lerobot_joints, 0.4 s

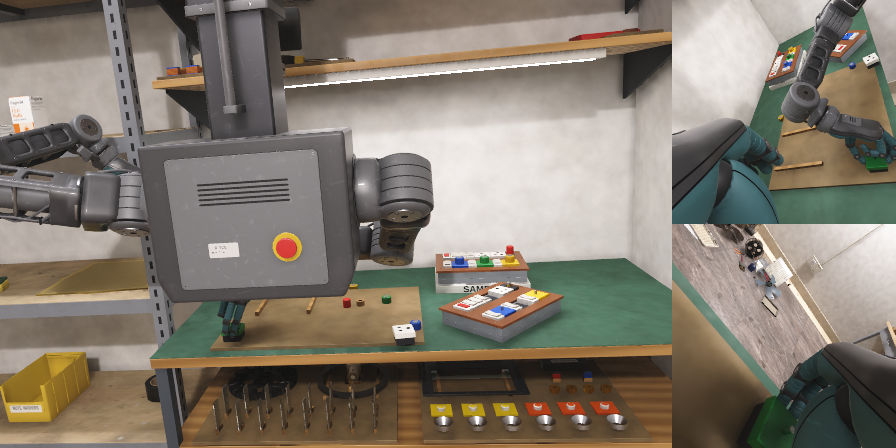R joints 58 0 -82 85 98 -83 -107, 289 179 41, -1 34 -94, -100 -2 0, 40, tips 15 21 124, 23 76 125, 6 76 125, -10 40 65. L joints 63 117 -46 127 136 -71 -46, 321 383 329, 1 1 -100, -51 86 0, 96, tips 15 12 123, 21 -106 124, 4 -106 125, -13 -107 122. Torso joints 377. Base. Camera -924 -256 538, 97 13 -21, 12 -99 -8
{"right_j1.pos": 58.3, "right_j2.pos": -0.2, "right_j3.pos": -82.5, "right_j4.pos": 84.8, "right_j5.pos": 97.6, "right_j6.pos": -82.9, "right_j7.pos": -107.4, "right_grip.pos": 41, "right_thumb_x.pos": 15.3, "right_thumb_y.pos": 21.3, "right_thumb_z.pos": 123.9, "right_index_x.pos": 23.4, "right_index_y.pos": 76.1, "right_index_z.pos": 125.3, "right_middle_x.pos": 6.2, "right_middle_y.pos": 76.0, "right_middle_z.pos": 125.2, "right_ring_x.pos": -9.9, "right_ring_y.pos": 40.1, "right_ring_z.pos": 64.7, "left_j1.pos": 62.9, "left_j2.pos": 116.6, "left_j3.pos": -46.3, "left_j4.pos": 127.0, "left_j5.pos": 136.3, "left_j6.pos": -70.5, "left_j7.pos": -46.2, "left_grip.pos": 100, "left_thumb_x.pos": 15.0, "left_thumb_y.pos": 12.0, "left_thumb_z.pos": 123.1, "left_index_x.pos": 21.1, "left_index_y.pos": -105.7, "left_index_z.pos": 124.2, "left_middle_x.pos": 4.0, "left_middle_y.pos": -106.2, "left_middle_z.pos": 125.3, "left_ring_x.pos": -12.5, "left_ring_y.pos": -106.9, "left_ring_z.pos": 121.5, "t1.pos": 377.0, "forward.pos": 0.0, "left.pos": 0.0, "turn_left.pos": 0.0}

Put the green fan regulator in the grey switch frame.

{"right_j1.pos": 59.7, "right_j2.pos": 2.0, "right_j3.pos": -80.5, "right_j4.pos": 89.4, "right_j5.pos": 98.3, "right_j6.pos": -83.6, "right_j7.pos": -103.1, "right_grip.pos": 25, "right_thumb_x.pos": 18.5, "right_thumb_y.pos": 54.6, "right_thumb_z.pos": 112.9, "right_index_x.pos": 21.9, "right_index_y.pos": 58.0, "right_index_z.pos": 121.3, "right_middle_x.pos": 6.1, "right_middle_y.pos": 58.8, "right_middle_z.pos": 119.5, "right_ring_x.pos": -9.9, "right_ring_y.pos": 40.0, "right_ring_z.pos": 60.6, "left_j1.pos": 62.9, "left_j2.pos": 116.6, "left_j3.pos": -46.3, "left_j4.pos": 127.0, "left_j5.pos": 136.3, "left_j6.pos": -70.4, "left_j7.pos": -46.1, "left_grip.pos": 100, "left_thumb_x.pos": 15.0, "left_thumb_y.pos": 11.9, "left_thumb_z.pos": 123.1, "left_index_x.pos": 21.1, "left_index_y.pos": -105.6, "left_index_z.pos": 124.2, "left_middle_x.pos": 4.0, "left_middle_y.pos": -106.2, "left_middle_z.pos": 125.3, "left_ring_x.pos": -12.6, "left_ring_y.pos": -106.9, "left_ring_z.pos": 121.5, "t1.pos": 377.0, "forward.pos": 0.0, "left.pos": -0.1, "turn_left.pos": 0.0}
